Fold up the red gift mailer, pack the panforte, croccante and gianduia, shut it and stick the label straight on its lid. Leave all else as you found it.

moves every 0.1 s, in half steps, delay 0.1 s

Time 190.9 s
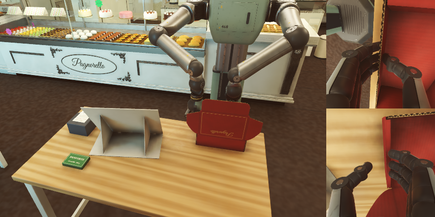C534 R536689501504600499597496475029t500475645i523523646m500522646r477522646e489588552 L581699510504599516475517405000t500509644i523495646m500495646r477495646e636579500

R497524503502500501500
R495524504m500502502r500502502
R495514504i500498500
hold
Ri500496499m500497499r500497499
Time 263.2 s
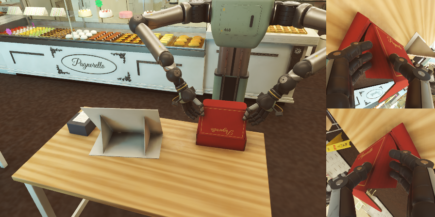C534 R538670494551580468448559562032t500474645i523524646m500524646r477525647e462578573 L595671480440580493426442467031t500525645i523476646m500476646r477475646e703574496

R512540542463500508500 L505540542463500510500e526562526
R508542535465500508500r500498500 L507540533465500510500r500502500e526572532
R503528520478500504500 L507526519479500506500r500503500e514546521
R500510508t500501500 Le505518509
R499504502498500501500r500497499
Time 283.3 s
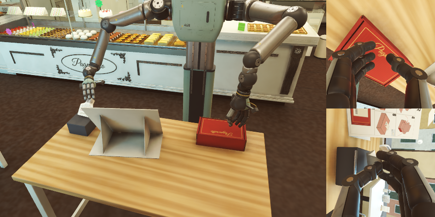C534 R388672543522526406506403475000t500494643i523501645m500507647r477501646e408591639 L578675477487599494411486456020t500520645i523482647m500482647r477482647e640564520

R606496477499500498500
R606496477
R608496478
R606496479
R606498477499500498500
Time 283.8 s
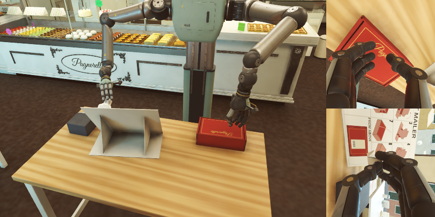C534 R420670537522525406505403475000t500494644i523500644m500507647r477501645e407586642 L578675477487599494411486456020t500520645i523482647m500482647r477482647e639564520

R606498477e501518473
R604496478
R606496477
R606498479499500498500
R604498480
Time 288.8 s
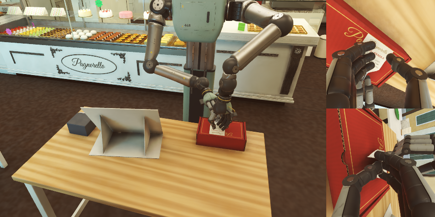C534 R565682504525539411484411457000t500494644i523498644m500507647r477501646e474644591 L559684483490599497406490466020t500520645i523482647m500482647r477482647e622569514

L497534505
L501520502
L501508504
Lr500496501
hold
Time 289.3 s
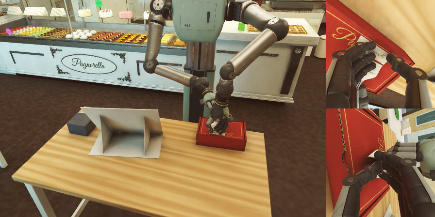C534 R565682504525539411484411457000t500494644i523498644m500507647r477501646e475644591 L558690483490599496406489467019t500520645i523483646m500483646r477485646e619573514

Rt500507497m500488495 Li500499501r500495502
Rt500502499m500496498 Lm500498500
Rt500499500m500501500 Li500498501r500494502
Ri500501500r500501500
Rt500499500i500502500m500501500r500502500 Lr500493502
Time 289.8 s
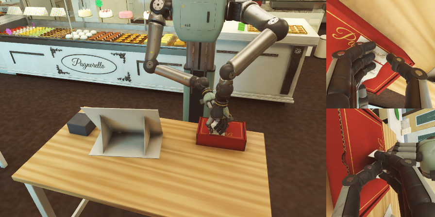C534 R565682504525539411484411457000t500493645i523498644m500508647r477501646e475644591 L558690483490599496406489467020t500520645i523483646m500482646r477484646e619573514

Rt500499500m500501500 Lm500499501r500493503
Rt500497500i500504500m500503500r500504500 Lr500493503
Rt500493499i500510501m500506499r500509500 Li500498502r500492503
Rt500488499i500514502m500509499r500513500
Rt500487499i500513502m500507500r500512501
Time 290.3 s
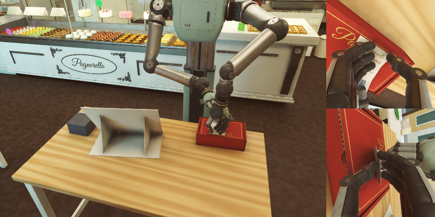C534 R565682504525539411484411457006t500488645i523505644m500512646r477507646e475644591 L557689483490599496406489467021t500520645i523482646m500481647r477483646e619573514

Rt500489500i500509502m500504501 Lr500492502
hold
Rt500496500 Lm500500501
R501498504t500499500
Rt500501500i500501500
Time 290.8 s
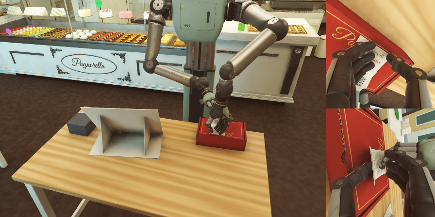C534 R565682504525538411484411457025t500475645i523516647m500517647r477517647e474644591 L557689483490599496406489467020t500520645i523482647m500482647r477481647e619573514

R501498504t500502500 Lm500501500
R499498504t500503500 Li500498501
Rt500504500
R500498506t500505500
R503498518502500499500t500505500
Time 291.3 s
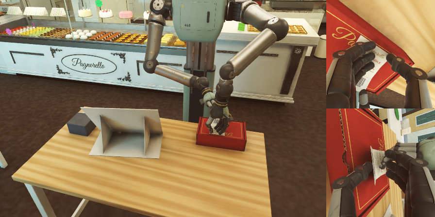C534 R565682505525538411484411457023t500477645i523517647m500517647r477517647e475644591 L557689483490599496406489467020t500520645i523482647m500482647r477481647e619573514

R506498529506500500500t500505499 Lm500500499
R510498537506500498500 L501508504500500500500
R509496541506500498500t500505499 Lr500496501
R509496541506500498500t500504499 Lr500498501
R507498533506500498500e497502505 Lr500499501
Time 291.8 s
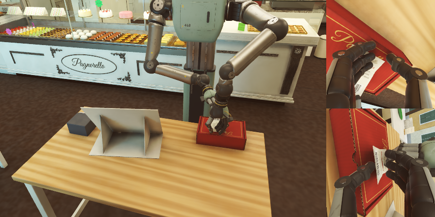C534 R567682512526542413483413453018t500481645i523517647m500517647r477517647e475646594 L557689483491599496406490467020t500520645i523482647m500482646r477478647e619573514

R503500518t500500499 Lr500499501
R501498504502500499500t500499500 Li500497500r500500501
Lr500500501
Li500496500r500501501
Li500496501
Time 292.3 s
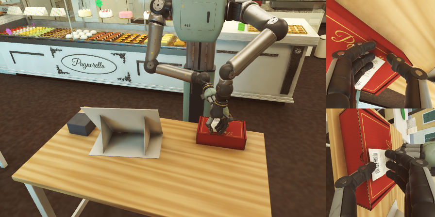C534 R568682515526544414483415451017t500482645i523517647m500517647r477517647e475646595 L558689483491600497406490467020t500520645i523482646m500482646r477479647e618573514

Li500497501r500502501
hold
R496498501 Lr500502501
Lr500503500
R498500501
hold
Li500498502r500503501
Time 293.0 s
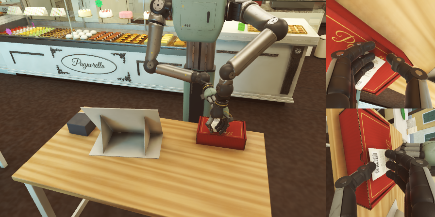C534 R568682515526544414483415451017t500482645i523517647m500517647r477517647e475646595 L558690483491600497406490467020t500520645i523481646m500482646r477481647e618573514

hold
hold
R495496505 L501504502501498502500r500501500
R480488533t500496500i500504500m500503500r500504500 L502496506499490504500
R460478559t500492500i500507500m500507500r500507500 L503488512498482507500
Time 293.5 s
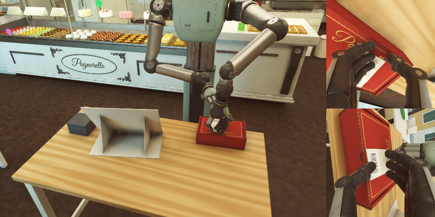C534 R568682516526544414483415451017t500482645i523517647m500517647r477517647e474646595 L558689483491600497406490466020t500520645i523482647m500482646r477483647e619573514

R444474567t500489500i500510500m500510500r500510500e445496528 L506486523497482505500i500498501r500500499
R434474562t500488500i500511500m500511500r500511500e437490528 L506492529497490503500i500501499r500499499
R425480550t500488500i500512500m500511500r500512500e429484530 L504508522
R418484541t500488500i500512500m500512500r500512500e423476530 L502520508r500499500
R416484534t500487500i500512500m500512500r500512500e419470531 L499516502
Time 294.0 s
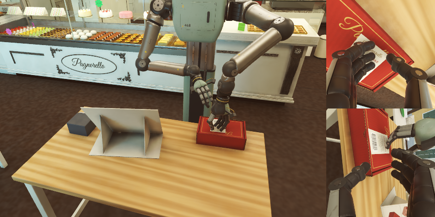C534 R552676531526545414483415451043t500469645i523530647m500530647r477530647e459644603 L559689488488599493411486456020t500520645i523481647m500482646r477483646e625574515

R423486530t500489500i500510500m500510500r500510500e425468529 L499506504
R453492519 L503492518m500500501
L507480531m500499501
R501498502 L511482539e518486503
L511498540
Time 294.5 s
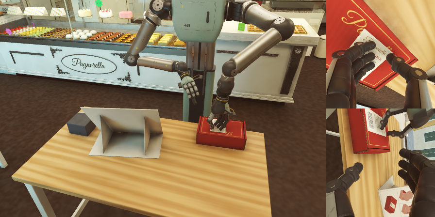C534 R537673537526544414483415451068t500456645i523542647m500542647r477542647e445639609 L560688491488599493411486456020t500520645i523482647m500482647r477482646e627573515

L507516527
L501522510
L499516502
R501500502 L499506504
L502492516
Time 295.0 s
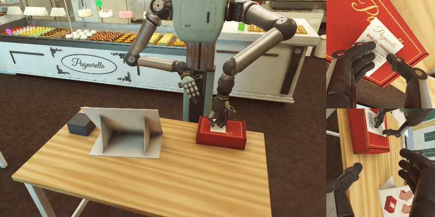C534 R537673537526544414483415451069t500455645i523543647m500543647r477543647e445639609 L561690496488599493411486456020t500520645i523483646m500482646r477482646e629574516

L507478531
L509482539
L509498541
L505516526
L503524510
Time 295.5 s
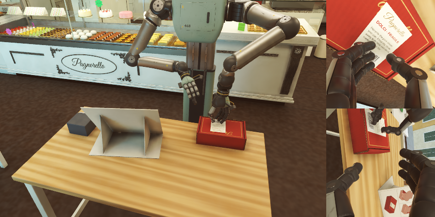C534 R537673537526544414483415451069t500455645i523543647m500543647r477543647e445639609 L563688505488599493411486456020t500520645i523482647m500482647r477482646e633574517

L501518502
Li500499501
hold
hold
L502468501t500504500i500493501m500494501r500494500
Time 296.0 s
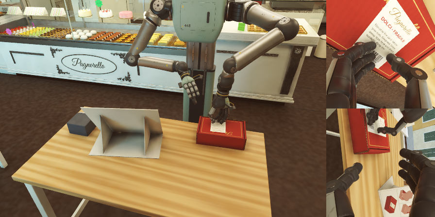C534 R537673537526544414483415451069t500455645i523543647m500543647r477543647e445639609 L563690505488599493411486456019t500520645i523483646m500483646r477483646e632574517

L509430502t500508500i500488501m500489501r500489500e524456506
L534424503t500510500i500488500m500489500r500489500e544450517
L565442509t500512500i500489500m500489500r500489500
L584458510t500512500i500490500m500490500r500490500
L589468507t500512500i500490500m500489500r500489500
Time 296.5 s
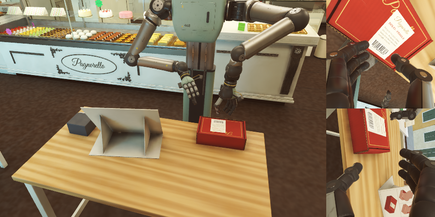C534 R537673537526544414483415451069t500455645i523543647m500543647r477543647e445639609 L573675505488599493411486456043t500531645i523469647m500470647r477470646e643566521

L589474507t500512500i500489500m500489500r500489500
L587476507t500509500
L587474507
L583474506e568510564
L552482507
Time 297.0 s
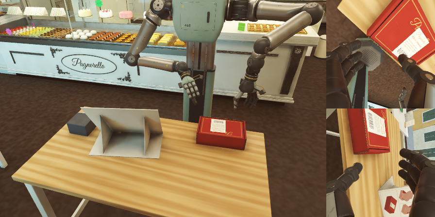C534 R537673537526544414483415451069t500455645i523543647m500543647r477543647e445639609 L598668507488599493411486456068t500543645i523458647m500458647r477458646e666564537

hold
L498500501
hold
hold
hold
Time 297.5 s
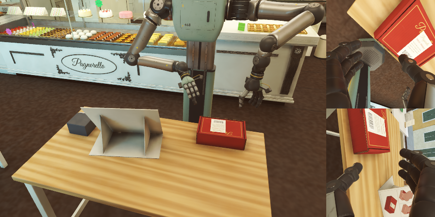C534 R537673537526544414483415451069t500455645i523543647m500543647r477543647e445638609 L602667507488599494411486456069t500544645i523457647m500458647r477458646e671565543

hold
hold
hold
hold
hold
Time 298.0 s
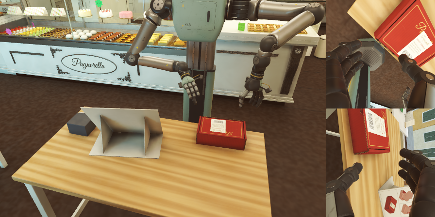C534 R537673537526544414483415451069t500455645i523543647m500543647r477543647e445638609 L603667507488599494411486456069t500544645i523457647m500458647r477458646e671565543

hold
hold
hold
hold
hold
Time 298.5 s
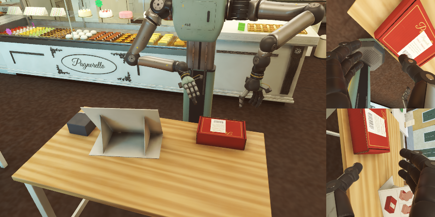C534 R537673537526544414483415451069t500455645i523543647m500543647r477543647e445638609 L603667507488599494411486456069t500544645i523457647m500458647r477458646e671565543

hold
hold
hold
hold
hold
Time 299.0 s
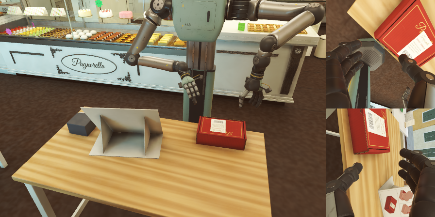C534 R537673537526544414483415451069t500455645i523543647m500543647r477543647e445638609 L602667507488599494411486456069t500544645i523457647m500458647r477458646e671565543

done
